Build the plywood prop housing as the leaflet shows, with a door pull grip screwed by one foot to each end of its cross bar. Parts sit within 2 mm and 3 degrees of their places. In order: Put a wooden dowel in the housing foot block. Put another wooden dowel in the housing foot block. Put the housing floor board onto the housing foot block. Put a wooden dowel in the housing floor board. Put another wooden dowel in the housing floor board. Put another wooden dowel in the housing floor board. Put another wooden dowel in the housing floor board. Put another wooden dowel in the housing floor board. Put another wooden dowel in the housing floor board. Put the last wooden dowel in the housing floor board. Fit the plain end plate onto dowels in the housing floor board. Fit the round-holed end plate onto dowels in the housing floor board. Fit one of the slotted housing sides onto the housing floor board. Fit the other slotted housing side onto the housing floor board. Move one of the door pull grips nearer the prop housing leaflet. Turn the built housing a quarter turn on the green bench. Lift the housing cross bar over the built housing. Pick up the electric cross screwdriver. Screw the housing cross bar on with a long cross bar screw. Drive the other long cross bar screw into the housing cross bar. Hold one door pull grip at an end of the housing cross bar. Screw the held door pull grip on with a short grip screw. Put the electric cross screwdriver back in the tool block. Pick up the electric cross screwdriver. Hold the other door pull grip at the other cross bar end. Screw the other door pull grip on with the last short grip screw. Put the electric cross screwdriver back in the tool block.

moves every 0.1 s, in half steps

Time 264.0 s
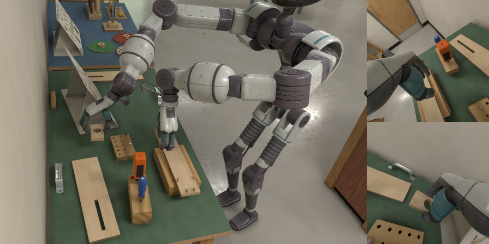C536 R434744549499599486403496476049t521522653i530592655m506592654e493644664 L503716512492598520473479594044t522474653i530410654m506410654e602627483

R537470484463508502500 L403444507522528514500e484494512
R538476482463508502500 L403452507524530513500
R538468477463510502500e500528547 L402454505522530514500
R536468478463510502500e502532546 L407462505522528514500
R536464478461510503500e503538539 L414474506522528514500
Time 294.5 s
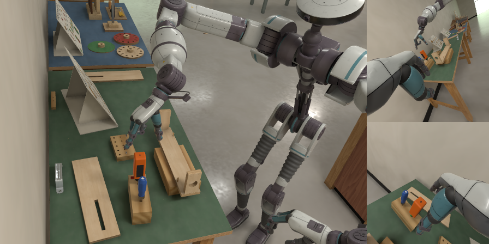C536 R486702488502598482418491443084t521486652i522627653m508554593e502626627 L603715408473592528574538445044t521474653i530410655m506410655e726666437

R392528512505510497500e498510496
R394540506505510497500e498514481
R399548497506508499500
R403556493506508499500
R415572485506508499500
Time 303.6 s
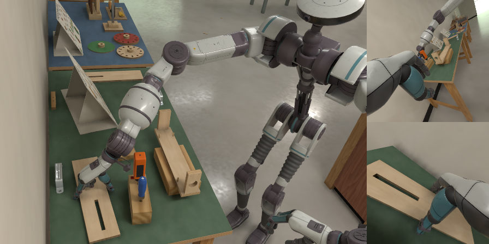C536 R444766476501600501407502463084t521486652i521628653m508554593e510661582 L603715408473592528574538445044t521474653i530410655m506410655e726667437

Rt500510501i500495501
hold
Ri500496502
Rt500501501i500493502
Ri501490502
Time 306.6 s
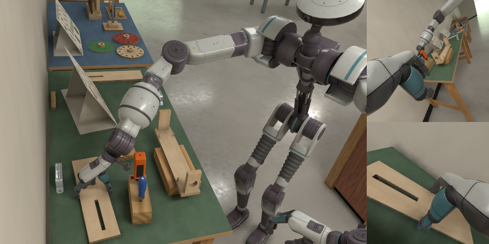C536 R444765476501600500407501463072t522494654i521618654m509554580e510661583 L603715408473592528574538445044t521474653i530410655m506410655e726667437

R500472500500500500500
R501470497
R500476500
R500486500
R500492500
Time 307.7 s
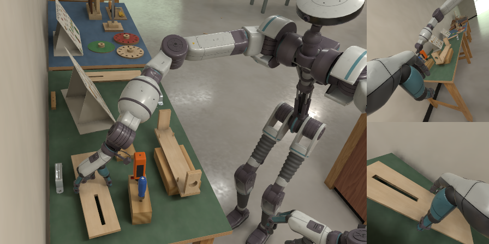C536 R443754476501600500407501463072t522494654i522617654m509555579e508654585 L603715408473592528574538445044t521474653i530410655m506410655e726666437

R504406505488502512500e482444551
R508392507485502516500e481438558
R512396512485502516500t500520499i501481499m500501499e484442563
R515400517485500516500t500517496i501486497e486444562
R513420518488500512500t499478497i499499500m500499514e489458556
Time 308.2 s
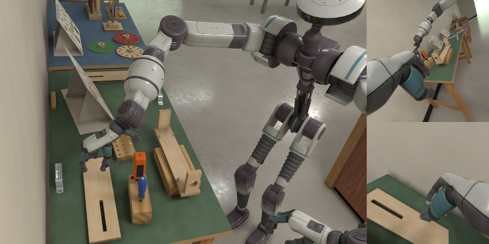C536 R445728478487598487408483466026t522524655i523585654m509556579e504639600 L603715408473592528574538445044t521474653i530410655m506410655e726667437

R508458512t499476498i499500501
Rt499479499i499501502
Rt500499499
Rt500505500i500494500
R500500500t500507500i501493500
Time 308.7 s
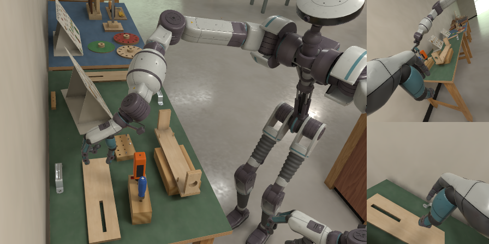C536 R446723479484598485408480466042t521505653i523583655m509554593e503636604 L603715408473592528574538445044t521474653i530410655m506410655e726667437

Rt500507500i501493500
Rt500506500i501494500
Rt500506500i501494500
Rt500507500i500494500
Rt500507500i500494500
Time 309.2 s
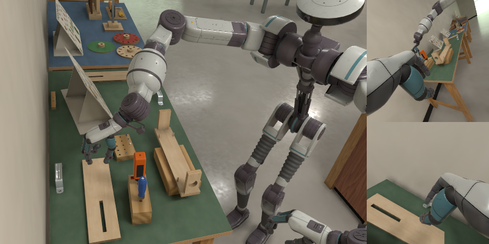C536 R446723479485598485408480466028t521515653i524573655m509554593e503636604 L603715408473592528574538445044t521474653i530410655m506410655e726667437

Rt500508500i501494500
Rt500508500i501493500
Rt500508500
Rt500508500
Rt500507500
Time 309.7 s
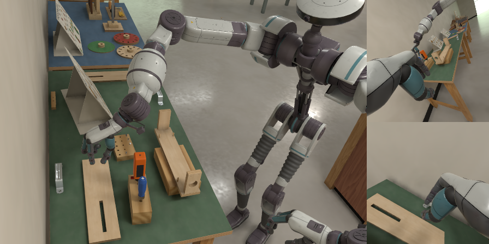C536 R446723479485598485408480466013t521526653i525565655m509554593e503636604 L603715408473592528574538445044t521474653i530410655m506410655e726667437

Rt500507500
Rt500507500
Rt500508500
Rt500507500
Rt500507500
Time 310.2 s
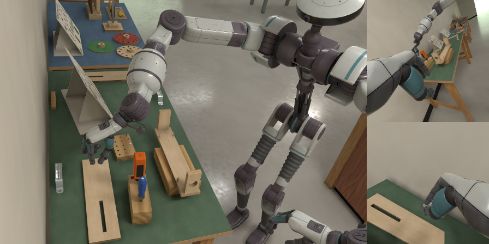C536 R446723479485598485408480466002t522537654i525565655m509554593e503636604 L603715408473592528574538445044t521474653i530410655m506410655e726667437

Rt500507500
R500504500497500499500t500504500i499509500
R502516499493500495500t500498500i498514501
R503532501488502488500t500493500i498516500
R503552501482502482500t499490500i498513500
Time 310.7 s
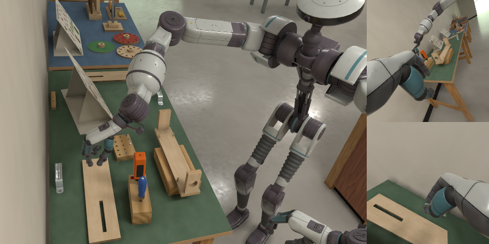C536 R446726479488597481407482467005t522540654i524576656m509554593e503639605 L603715408473592528574538445044t521474653i530410655m506410655e726667437

R505570502479502479500t500489500i499511499e495546518
R505580502475502476500t500488500i499511500e496550515
R509582500475502476500t500488500i498512500
R509576500475502476500t500488500i499512500
R506566499479502479500t500488500i499511500
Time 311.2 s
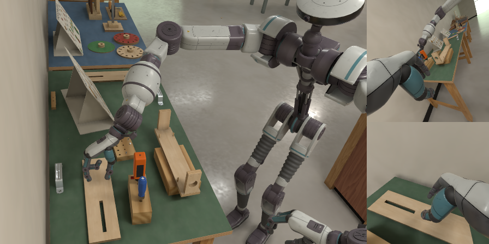C536 R449745478508592462404496471031t521523654i522594655m509554593e502652609 L603715408473592528574538445044t521474653i530410655m506410655e726667437

R503550501481500484500t500488500i500511500
R501536502486500489500t500488500i500511500
R501524502492502493500t500488500i500511500
R500512500496502495500t500488500i500511500
R502506499t500488500i500511500e499500498
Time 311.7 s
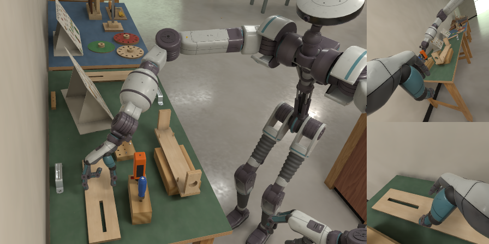C536 R450753477516587453404503472057t521505654i521611655m509554593e502660610 L603715408473592528574538445044t521474653i530410655m506410655e726666437

R500504500t500489499i500511499e499496498
Rt500489499i500511499
Rt500489498i500510498
Ri500507499
Ri500504499
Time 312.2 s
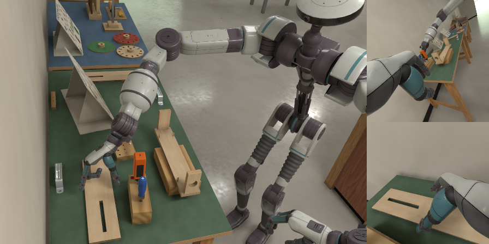C536 R450754477516587453404503472082t521488652i521628653m509554593e502659610 L603715408473592528574538445044t521474653i530410655m506410655e726667437

hold
hold
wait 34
R498522501
R497544499498498501500
R497558499
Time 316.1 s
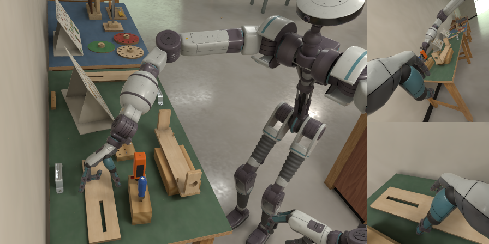C536 R450758478516587453404502472085t521487652i521630653m509554593e503662609 L603715408473592528574538445044t521474653i530410655m506410655e726667437

R496552497e507528483
R499540498e506520484
R502526499e505516491
R501514502
R501514502
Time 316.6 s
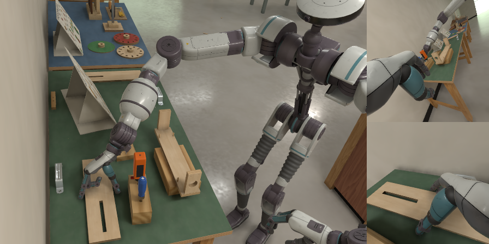C536 R449766477516586452404502471086t522486652i522630653m509554593e504667606 L603715408473592528574538445044t521474653i530410655m506410655e726667437

R500514500t499509501i499496501
R500514500t499511502i499494502
hold
Rt498512502
hold
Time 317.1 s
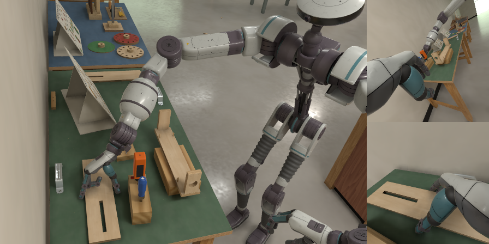C536 R450766477517586452404502471083t524488652i522630653m509554593e504667606 L603715408473592528574538445044t521474653i530410655m506410655e726667437

hold
Rt497509501
hold
hold
Rt497507501
hold
hold
Rt497507501i499499500
Rt496508501
hold
hold
Rt497508501
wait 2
Rt497509502i499494502m500500499
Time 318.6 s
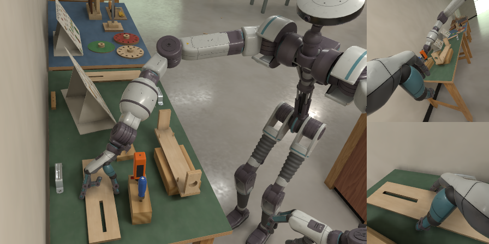C536 R450766477517586452404503471077t525493653i522628653m509554593e504667606 L603715408473592528574538445044t521474653i530410655m506410655e726667437

Rt497519502i499484504m500500497
Rt498529502i500474505m500499496
Rt498531501i500472504m500500496
Rt498531501i500473504m500500496
Rt497530500m500500496
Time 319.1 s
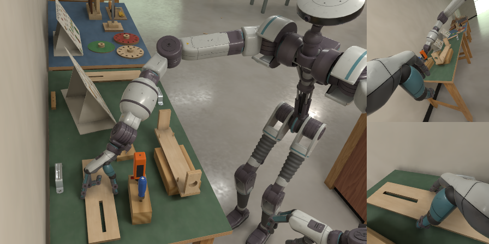C536 R450765477516586451404502471070t525498654i522623655m509554587e504667607 L603715408473592528574538445044t521474653i530410655m506410655e726667437

Rm500500496
Rm500500496
hold
Rm500500496
R500512500
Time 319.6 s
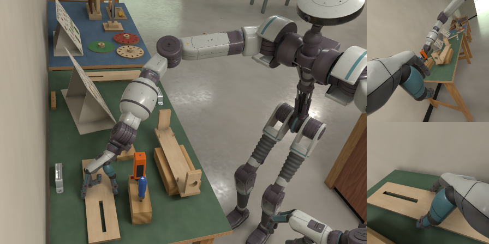C536 R450765477516586451404502471070t525498653i522623655m509554582e504667607 L603715408473592528574538445044t521474653i530410655m506410655e726667437

R500502500
R500492500m500501498
R500482500500500500500
R500474500
R501478502t499528500i501474503m500501499
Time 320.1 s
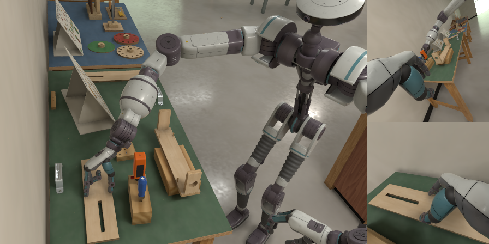C536 R450761477516586452404502472037t522521654i522602659m509555579e503665608 L603715408473592528574538445044t521474653i530410655m506410655e726667437

R503490501t500518497i501484498
R500492500t500514496i501486495
R500496500t501534492i504465489
Rt499493501i500488498m500499514
R500500500498500501500t499490503i499499501
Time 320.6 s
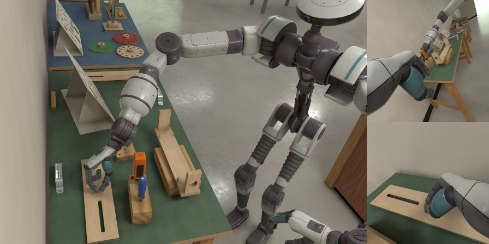C536 R450759477516586452404502472000t522542651i525572652m509554585e503664609 L603715408473592528574538445044t521474653i530410655m506410655e726667437

Rt499485504i499508504m500499512
Rt500500501i500500501
Rt500506500
R500500500t500507500i500495500 L500500500
Rt499506500i500496500
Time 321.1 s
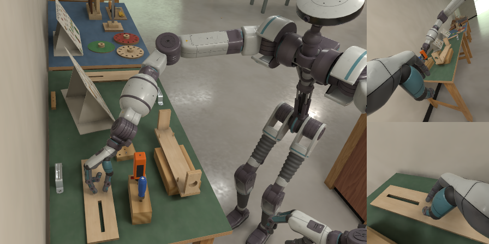C536 R450759477516586451404501472007t522537653i524575655m509554593e503664610 L603715408473592528574538445044t521474653i530410655m506410655e726667437

Ri501496500
Rt500504500i501495500
Rt500504500
R500502500t500504500i500496500
Rt500505500i500495500
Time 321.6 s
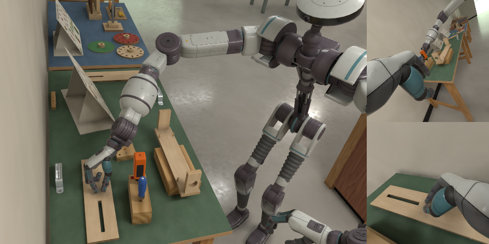C536 R450759477516586451404501472000t521544653i525568655m509554593e503664610 L603715408473592528574538445044t521474653i530410655m506410655e726667437

Rt500502500i500497500
Rt500497500i499507500
Rt500492500i499512500
Rt500489500i498515500
Rt500488500i498513500
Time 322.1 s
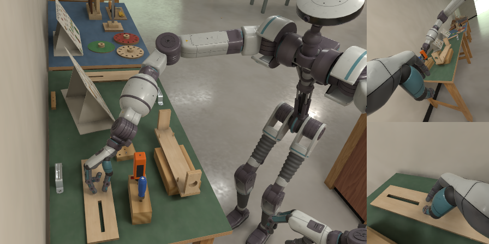C536 R450759477516586451404501472006t521539653i524577655m509554593e503664610 L603715408473592528574538445044t521474653i530410655m506410655e726667437

Rt500488500i498512500
Rt500488500i499512500
Rt500488500i499512499
Rt500488500i499511499
Rt500488500i499511500
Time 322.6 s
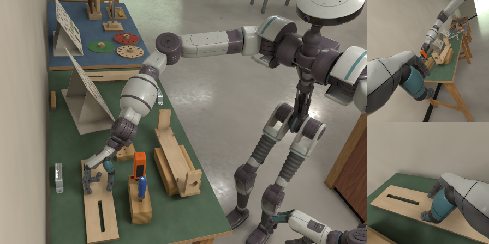C536 R450759477516586451404501472035t521520653i521597654m509554593e503664610 L603715408473592528574538445044t521474653i530410655m506410655e726667437

Rt500488500i499511500
Rt500488500i500511500
Rt500488500i500511500
Rt500489500i500511500
Rt500489500i500511500
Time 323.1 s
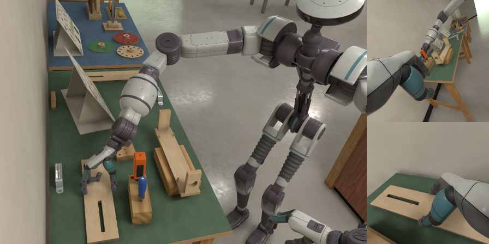C536 R450759477516586451404501472062t521502653i521614655m509554593e503664610 L603715408473592528574538445044t521474653i530410655m506410655e726667437

Rt500489500i500511500
Rt501489499i501511499
Rt501490498i501509498
hold
Rt500496499
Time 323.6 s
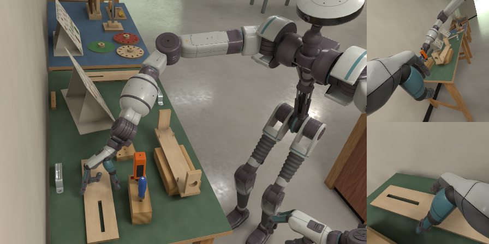C536 R450759477516586451404501472081t522488652i522626654m509554593e503664610 L603715408473592528574538445044t521474653i530410655m506410655e726667437

Ri500504499
hold
hold
hold
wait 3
R497506499
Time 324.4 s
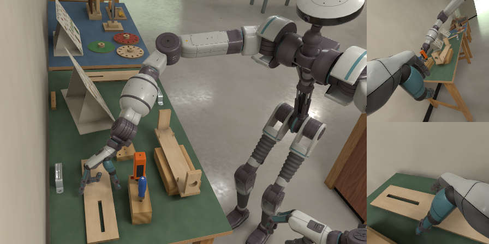C536 R450759477516586451404501472085t522486652i522629653m509554593e503664610 L603715408473592528574538445044t521474653i530410655m506410655e726667437

R490516498502502499500
R490524498
R495526498
R498524501
R498522501
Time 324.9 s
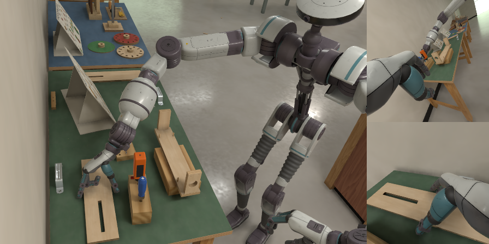C536 R448765477516586452404502472085t522486652i522629653m509554593e504667607 L603715408473592528574538445044t521474653i530410655m506410655e726667437

R500516500
hold
hold
Rt499503501i499499500
Rt499510502i499496502
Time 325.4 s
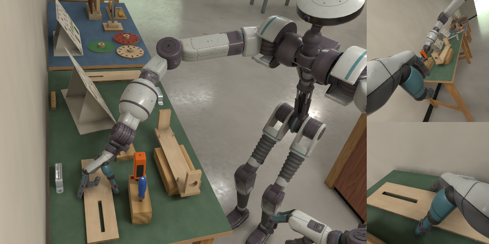C536 R448766477516586451404502472086t522486652i522630653m509554593e504668607 L603715408473592528574538445044t521474653i530410655m506410655e726667437

Rt499511502i499495502
Ri499491502
Rt498509501i499495501
Rt498507500i499496501
Rt498507500i499494501
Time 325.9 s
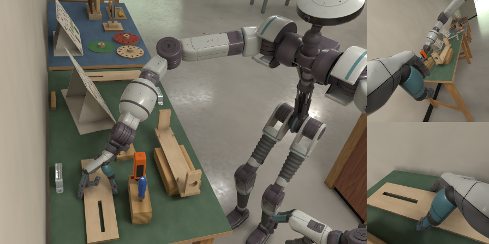C536 R448765477516586451404502472078t523492652i522627653m509554593e504668607 L603715408473592528574538445044t521474653i530410655m506410655e726667437

Rt498508501i499490502
Rt498504501
Ri500490501
R501514502502500499500
Rt498503501
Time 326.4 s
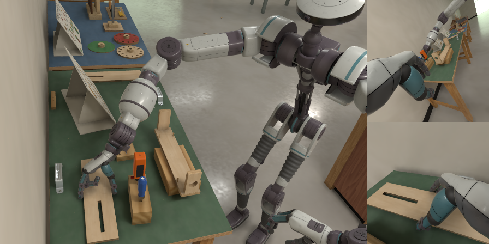C536 R448765477515586451404501472074t524494653i523623654m509554593e504668607 L603715408473592528574538445044t521474653i530410655m506410655e726667437

Ri499490501
Rt497505501i499492502
Rt497512501i499485502m500500497
Rt498519502i500480503m500499496
Rt498521502i500478502
Ri500478502m500500496
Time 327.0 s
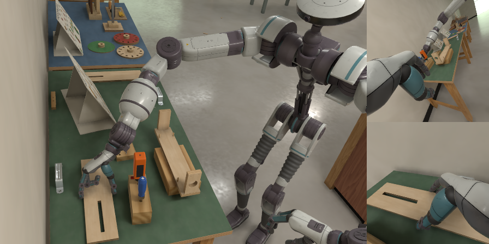C536 R448765477515586451404501472071t524495653i523621654m509553589e504668607 L603715408473592528574538445044t521474653i530410655m506410655e726667437

Rm500500496
Rm500500496
Rm500500496
hold
Rm500500496
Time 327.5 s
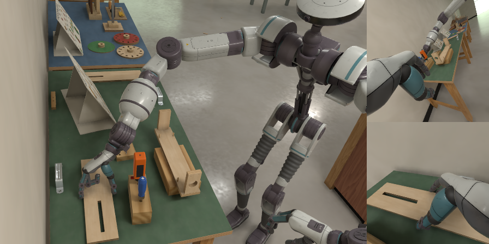C536 R448765477515586451404501472071t524496653i523620654m509554583e504668607 L603715408473592528574538445044t521474653i530410655m506410655e726667437

hold
R496514500506500499500m500501497
R488514499514500502500
R479514499521500503500e505478455
R473514500524500504500i499482502m500501499e507476450
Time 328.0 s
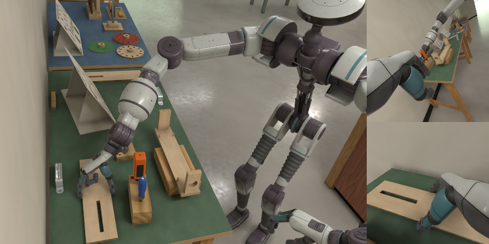C536 R446765477513590457404501472072t524494653i523618654m509555580e505666602 L604714408473592527574538445044t521474653i530410655m506410655e726667437

R474514501527500505500
R481514502529502504500
R486514502529502504500
R490516503527502505500
R491516504527502505500
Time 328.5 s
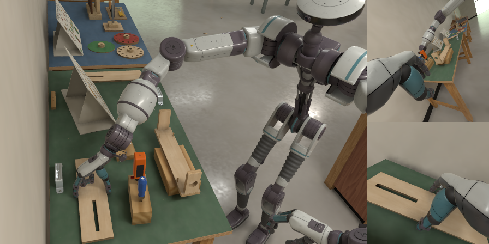C536 R442765477507598479404501472073t523494653i523618655m509555579e507662591 L603715408473592528574538445044t521474653i530410655m506410655e726667437

R491516504529502504500t500521502
R491514504528502502500
R494516505526502503500
R494520505521502503500
R496526506515502499500
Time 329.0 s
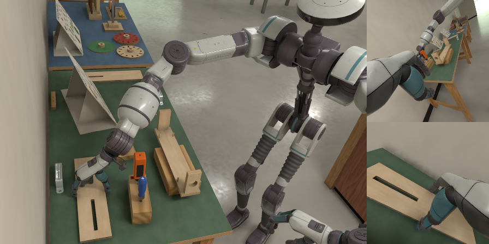C536 R441765477501600497404500473072t523494653i523618655m509555579e510661581 L603715408473592528574538445044t521474653i530410655m506410655e726667437

R496528506510502497500
R495528509t499520502i500480501
Re506508488
hold
hold
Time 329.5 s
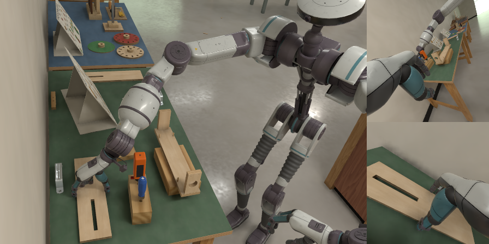C536 R441765477500600498404500473073t523494653i523618654m509555579e511660579 L604715408473592528574539445044t521474653i530410655m506410655e726667437

hold
R497518508505502496500
R496510506503502496500
R497500504
R497490504
R500482500502500499500
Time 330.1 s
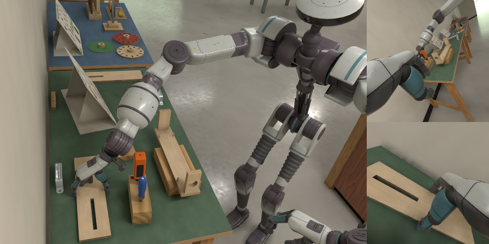C536 R440764478501600499404501473072t522494653i522618654m509555579e510660580 L602715408473592528574538445044t521474653i530410655m506410655e726667437

R501474497
R504476498498500501500
R502482499
R502488499
hold
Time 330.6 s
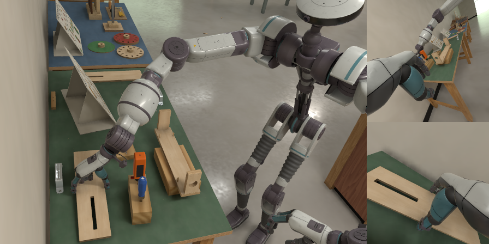C536 R441760477501600498404500473072t522494653i522618654m509555579e510657582 L603715408473592528574538445044t521474653i530410655m506410655e726667437

hold
hold
hold
R500508500
R500518500e505508491
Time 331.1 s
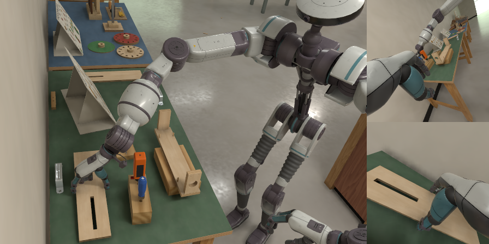C536 R441761477501600498404500473072t522494653i522618654m509555579e510657582 L603715408473592528574538445044t521474653i530410655m506410655e726667437

R501524502e505510491
R500518500
R501512502
R503508501t500515502i501485502
Rt500505501i500495501
